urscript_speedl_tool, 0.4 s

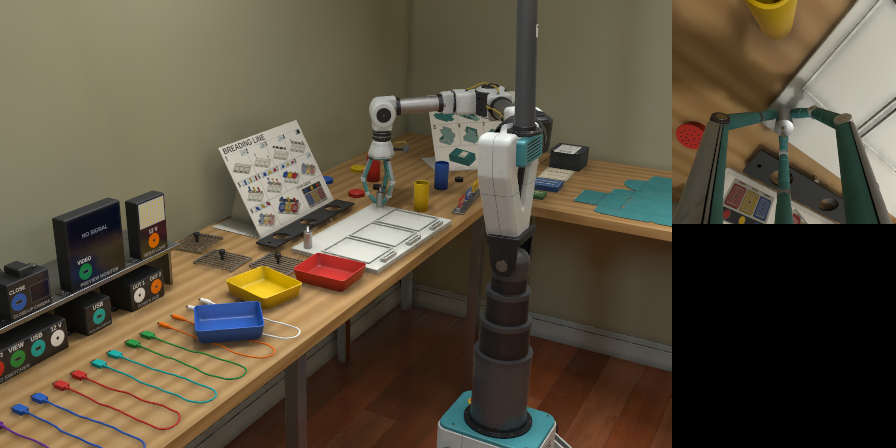R 148 898 2594, 0 100 0, -40 0 -92, 20, tips 0 -16 198, 15 8 199, -14 8 199. Base. Camera 1794, 0 35 93, 100 0 0

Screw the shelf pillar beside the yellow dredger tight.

speedl(in_tool([-0.001, 0.000, 0.001, 0.00, 0.00, 1.39]), a=5)
rq_move(245)
set_thumb([0.000, -0.030, 0.010])
set_index([0.054, 0.023, 0.025])
set_middle([-0.048, 0.025, 0.020])
set_base([0.000, 0.000, 0.000])
